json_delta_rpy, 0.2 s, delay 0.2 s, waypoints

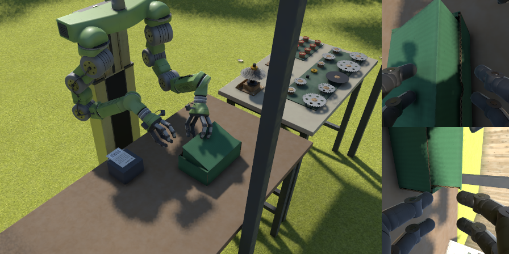R 458 -150 923, 90 0 -44, 44 0 90, 26, tips 18 -21 147, 18 21 146, -18 22 147, -18 -21 147. L 523 -26 906, 36 -53 -77, -91 0 -42, 66, tips 19 41 146, 18 -41 146, -18 -44 146, -18 41 147. Base. Camera 1311 -1050 2002, -49 60 -63, 77 64 1

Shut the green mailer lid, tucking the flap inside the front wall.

{"right": {"position": {"x": -0.9, "y": 0.2, "z": 0.5}, "thumb": {"thumb_x": 0.0, "thumb_y": 0.5, "thumb_z": 0.0}, "index": {"index_x": 0.0, "index_y": 0.1, "index_z": 0.0}, "middle": {"middle_x": 0.0, "middle_y": 0.1, "middle_z": 0.1}, "ring": {"ring_x": 0.0, "ring_y": -1.4, "ring_z": -0.2}}, "left": {"position": {"x": -5.6, "y": 0.5, "z": -10.0}, "rotation": {"roll": -0.3, "pitch": 3.3, "yaw": 0.0}, "grip": 0.58, "thumb": {"thumb_x": 0.0, "thumb_y": 3.6, "thumb_z": 0.0}, "index": {"index_x": 0.0, "index_y": -3.5, "index_z": 0.0}, "middle": {"middle_x": 0.0, "middle_y": -1.5, "middle_z": -0.1}, "ring": {"ring_x": 0.0, "ring_y": 3.7, "ring_z": 0.0}}, "base": {"forward": -0.7, "left": 0.7, "turn_left": 0.0}}
